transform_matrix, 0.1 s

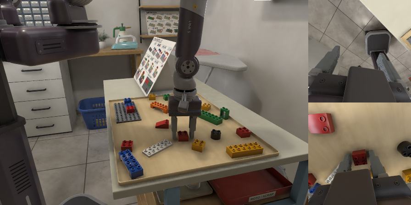R 199 -449 23, 0 1 -100, 53 -85 -1, 46. L 411 261 312, -1 0 -100, -27 -96 0, 94. Base. Camera -341 -677 362, 79 49 -37, 52 -85 -2
right matrix: 0.847 0.531 0.001 0.199 0.531 -0.847 0.008 -0.449 0.005 -0.007 -1.000 0.023; gripper: 0.046
left matrix: 0.962 -0.271 -0.007 0.411 -0.271 -0.963 0.001 0.261 -0.007 0.001 -1.000 0.312; gripper: 0.094
base: 0.000 0.000 0.000

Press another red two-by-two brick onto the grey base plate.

right matrix: 0.847 0.531 -0.004 0.199 0.531 -0.847 0.002 -0.449 -0.003 -0.004 -1.000 0.023; gripper: 0.019
left matrix: 0.962 -0.271 -0.007 0.411 -0.271 -0.963 0.000 0.261 -0.007 0.002 -1.000 0.312
